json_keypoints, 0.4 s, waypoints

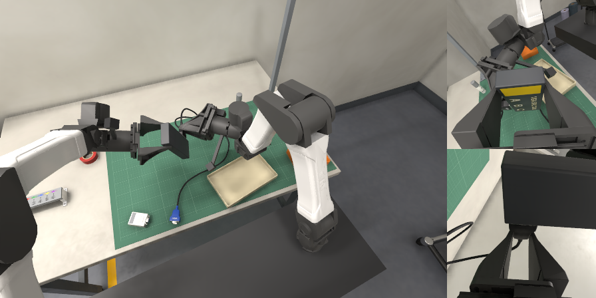R 495 -103 932, 72 69 -6, -19 28 94, 23. L 422 -43 1014, -20 -93 -30, -91 29 -30, 60. Camera 19 -29 1495, 52 -23 -82, -41 -91 0
{"right": {"points": [409.1, -186.7, 938.8, 499.4, -109.5, 911.6, 491.0, -97.4, 952.2]}, "left": {"points": [445.8, 68.5, 1050.6, 385.8, -31.8, 1002.4, 458.3, -55.0, 1026.4]}}

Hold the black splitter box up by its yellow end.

{"right": {"points": [406.9, -183.0, 940.6, 498.9, -107.2, 899.9, 482.2, -86.8, 971.3]}, "left": {"points": [445.9, 68.4, 1050.6, 390.5, -33.4, 1004.0, 453.8, -53.6, 1024.9]}}
